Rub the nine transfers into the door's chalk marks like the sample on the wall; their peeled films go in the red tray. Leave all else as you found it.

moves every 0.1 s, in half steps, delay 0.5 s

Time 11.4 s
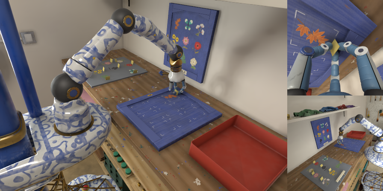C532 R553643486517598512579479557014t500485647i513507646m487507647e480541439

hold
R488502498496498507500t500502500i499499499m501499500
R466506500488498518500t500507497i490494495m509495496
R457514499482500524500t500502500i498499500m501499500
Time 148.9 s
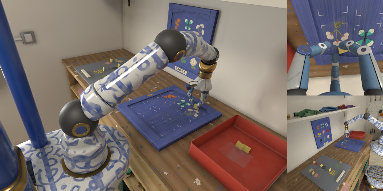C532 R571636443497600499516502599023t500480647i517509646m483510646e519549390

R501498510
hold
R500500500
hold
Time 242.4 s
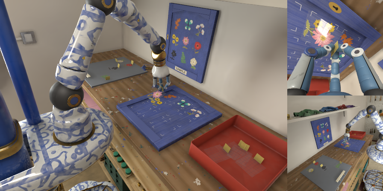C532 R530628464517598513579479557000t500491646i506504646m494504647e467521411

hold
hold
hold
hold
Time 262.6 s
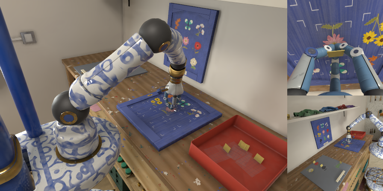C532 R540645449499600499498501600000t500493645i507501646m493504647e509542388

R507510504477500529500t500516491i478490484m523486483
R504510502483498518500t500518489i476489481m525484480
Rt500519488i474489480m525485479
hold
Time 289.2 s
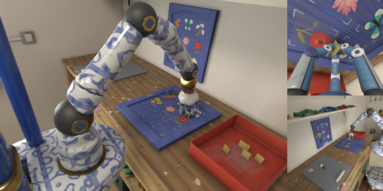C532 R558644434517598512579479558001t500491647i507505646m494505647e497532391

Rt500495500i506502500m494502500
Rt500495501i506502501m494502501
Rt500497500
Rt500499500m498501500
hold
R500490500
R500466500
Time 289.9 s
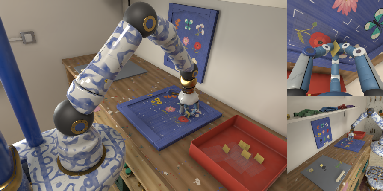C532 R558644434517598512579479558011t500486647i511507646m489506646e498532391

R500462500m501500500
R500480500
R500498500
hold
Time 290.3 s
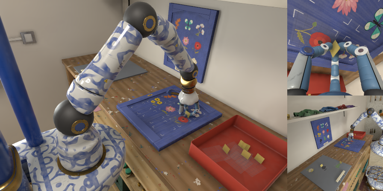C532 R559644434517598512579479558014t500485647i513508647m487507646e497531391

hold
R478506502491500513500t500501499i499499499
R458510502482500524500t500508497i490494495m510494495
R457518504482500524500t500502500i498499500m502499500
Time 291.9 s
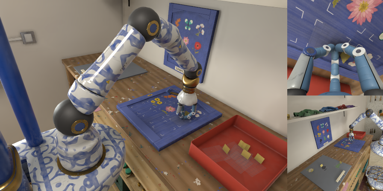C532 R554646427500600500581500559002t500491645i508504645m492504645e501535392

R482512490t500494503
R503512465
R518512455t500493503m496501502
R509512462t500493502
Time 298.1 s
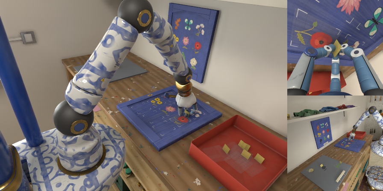C532 R557643432532592524574460555000t500493645i505504646m495505645e493526385

R496504498509500487500
hold
hold
hold
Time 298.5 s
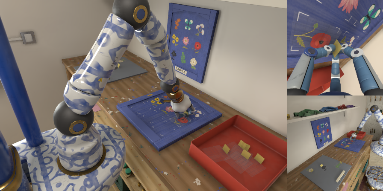C532 R555642430552577538562436545000t500493645i505505646m495505645e492524381

R500502500t500517490i476484480
hold
hold
Rt500509495i487491491m513492491
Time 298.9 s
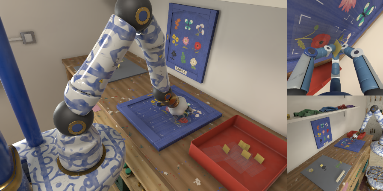C532 R555642430556572541558431543000t500493645i505505646m495505645e493525381

Rt500500499i499500500m501500500
Rt500499500i501500500m499500500
Rt500499500i501500500m499500500
Rt500498500i501500499m499500499
Rt500497500i502500499m498500499
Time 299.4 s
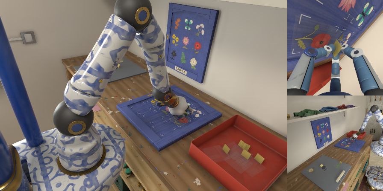C532 R555641430556572542558431543000t500493645i505505646m495505646e493525381

Rt500497500
Ri502501499m498500499
Ri501500500m499500500
hold
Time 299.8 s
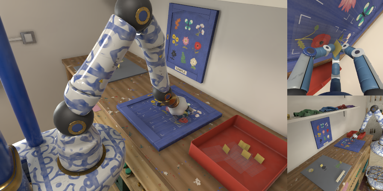C532 R555642430556572542558431543003t500491645i507506647m493507647e493525381

hold
R499500497t500492501i507504501m493503501
R498498495499500502500t500486501i512506500m488506500
R500496488495498504500t500483501i515508500m485508500
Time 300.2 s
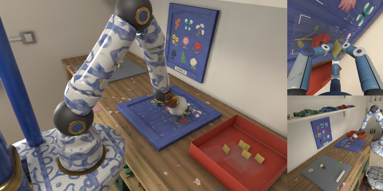C532 R555642430556572542558430543007t500488645i509507646m491507645e493525381

R502496483492494510500t500489501m489506500
R502494483491488513500m493503501
R502494483490482515500
R501496485488478514500i502500500
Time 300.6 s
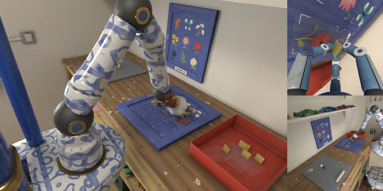C532 R555641430555572541558431543019t500481646i514509646m486509646e493524381

R501496485486478513500
R501498487485476515500
R500498488485472515500
R501496489484470512500
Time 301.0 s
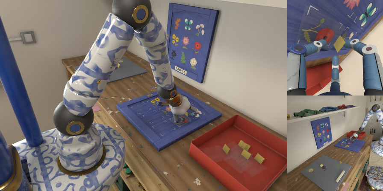C532 R555640426544580540560440554043t500470647i525515646m475515647e493523374

R499498493484470512500
R497502496489470517500
R499504497497472519500
R498504499502482513500
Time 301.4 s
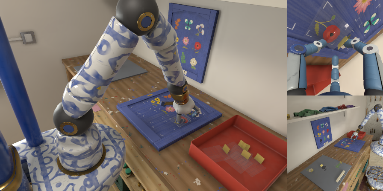C532 R554639423531587538555451568044t500470647i526515646m474515647e498524361

R497504501502494505500
R499504502
hold
R500502500501498503500
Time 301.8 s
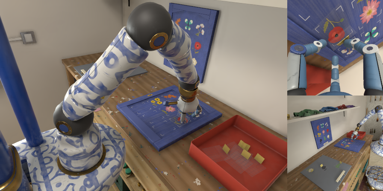C532 R554639421513593535543462582044t500470647i526515646m474515647e505530350

R497504501500488509500
R497506501500478516500
R498508499501474523500
R497510501503474527500
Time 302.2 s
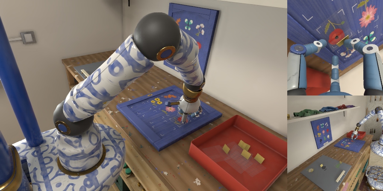C532 R553639421510593536542463583044t500470647i526515646m474515647e507532349

R498510504503474529500
R498510504503474529500
R496510507502476526500
R494510511502478522500
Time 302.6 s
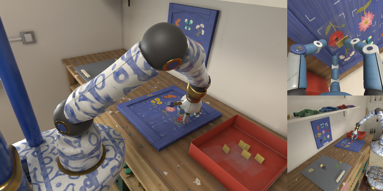C532 R552640422492593537534468588044t500470647i526515646m474515647e513539344

R495508513499480518500
R494508515499480515500
R493506517492478502500
R491506516485476485500
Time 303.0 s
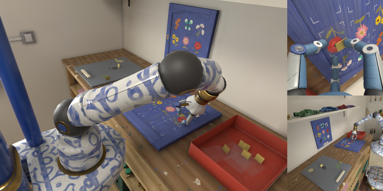C532 R551641422470589535525472593044t500470647i526515646m474515647e522552343

R492504511484480475500
R494506506486486472500
R496506503487490470500
R496506503487492470500
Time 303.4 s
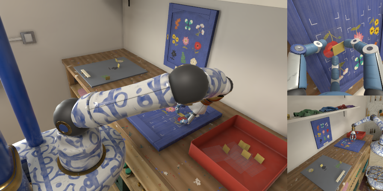C532 R549642425457586528513475596044t500470647i526515646m474515647e527559350

R496506503486492472500
R496508503486492472500
R496508503487494470500
R495506502489496471500
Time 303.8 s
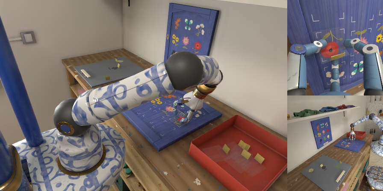C532 R549643426472595514497485599044t500470647i526515646m474515647e524551357

R496504500492496482500
R497504501497498494500
hold
R500502500
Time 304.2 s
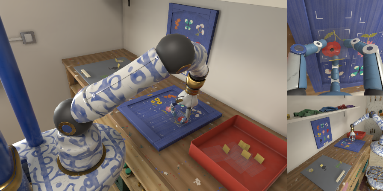C532 R549644426492600504490496599044t500470647i526515646m474515647e518543363

Rt500503500i498499500m503499500
R502504501500502500500t500505500i496498500m505497500
R504506500500504500500t500505500
R505506503500506500500t500505500i496498500m505497500
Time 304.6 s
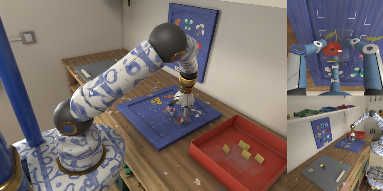C532 R549645426500600500488500599044t500470647i526515646m474515647e515540366

R505504503500506500500t500505500i496498500m505497500
R504502505500506500500t500505500i496498500m505497500
R505502503500506500500t500505500i496498500m505497500
R505502503500506500500t500505500i496498500m505497500
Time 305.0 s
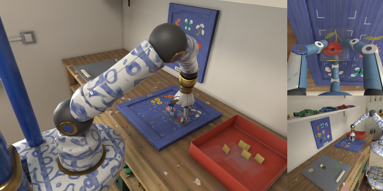C532 R549645426500600500490500599036t500474647i523513646m478513647e515540366

R505504503500504500500t500505500i496498500m505497500
R504502505500504500500t500505500i496498500m505497500
R506502506500506500500t500505500i496498500m505497500e502502496
Rt500505500i496498500m505497499
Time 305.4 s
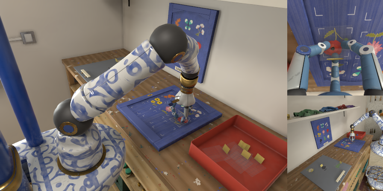C532 R550645427500600500494500600025t500480647i519511646m483510647e516541367

R505502503t500505500i496497500m505497499
Rt500505500i496497500m505497500
Rt500500499i495498500m501500500
R502504501t500499499i494498499m500500499
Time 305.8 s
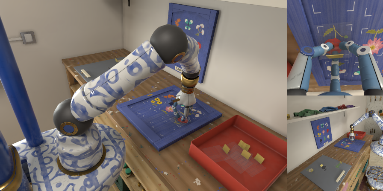C532 R551645428500600500498500600013t500487647i515509646m489506647e516542368

Ri493498499
Ri493498499
Ri495498500
Rt500503499i495498497m506497497
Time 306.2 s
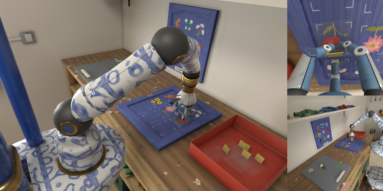C532 R552645428500600500498500600006t500490647i513505647m492505648e517542368

Rt500511494i486493490m516491490
Rt500518489i478488481m524486482
Rt500518489i476488481m526486480
hold
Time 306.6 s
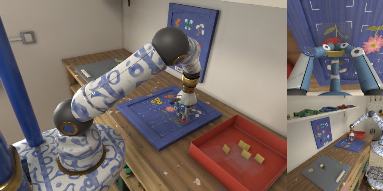C532 R552645429500600500498500600004t500489646i507503647m491505647e517542368

hold
R497502501500494500500
R496502503500490500500
R496502503500488500500
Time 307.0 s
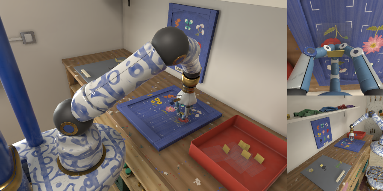C532 R552645429500600500498500600000t500492644i505501645m493503646e517542368

R496502503499488502500
R498504504493492508500i477490482
R502506505488498514500m525488481
R505508507480500521500
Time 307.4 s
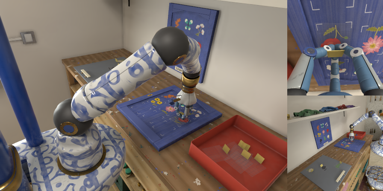C532 R551645429500600500495500600000t500492644i505501645m493503646e517543368

R506510506475500525500
R506512506473500529500i477489482m524487482
R507510504474500527500
R503508504484500516500
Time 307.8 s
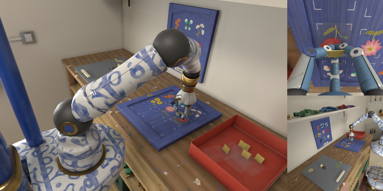C532 R551646429495600496489504599000t500492644i505501645m493503646e519546370

Rm523486482
hold
hold
hold
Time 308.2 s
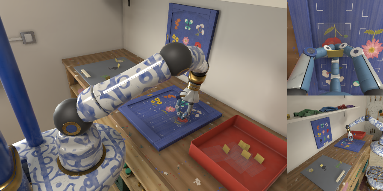C532 R552646430474594477487520597000t500492644i506501645m494504645e524558381

hold
hold
hold
hold
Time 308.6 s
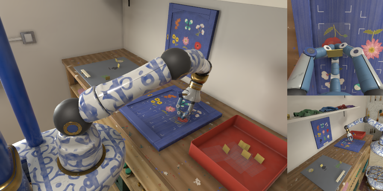C532 R552646430474593476487521597000t500492644i506501645m494504645e524560383

R498508499499498502500
R498508499499490502500
R498508499500482500500
R498508499501478498500
R498508499498478499500
R499508497498480499500
R501510498500482500500
R499508497500488500500
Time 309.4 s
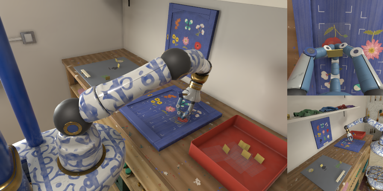C532 R552646430474593475482521596000t500492644i506501645m494504645e524560383

hold
hold
R499502497
R499496497
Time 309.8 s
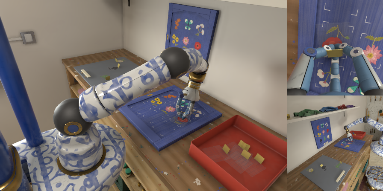C532 R552646430479593471468522592000t500493644i506501645m494504645e524560384

R497490496502502496500m524486481
R497484496506504494500
R495482493512510491500
R493482492519516486500e484446446
